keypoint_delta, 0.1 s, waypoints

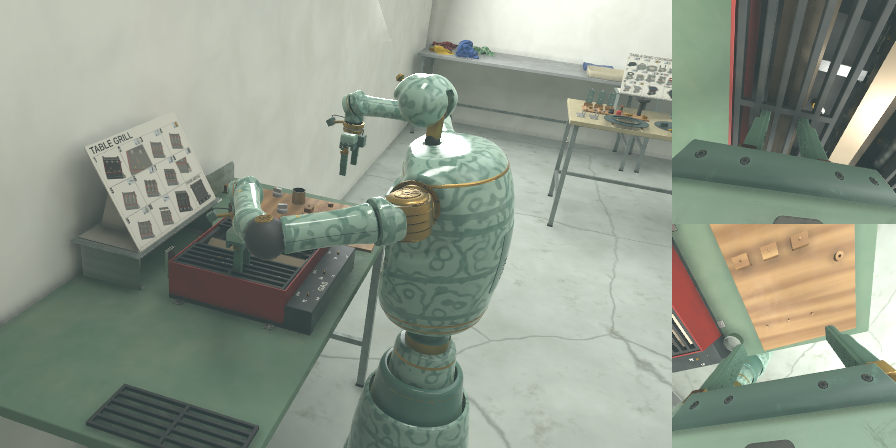R 107 685 1946, -1 100 0, 32 0 95, 110. L -171 813 1447, -1 100 0, 31 0 95, 37. Base. Camera 925, 4 42 91, 100 -10 0

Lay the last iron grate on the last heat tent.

R500499500500501500500501500 L499470491502500498502500498 B500500500
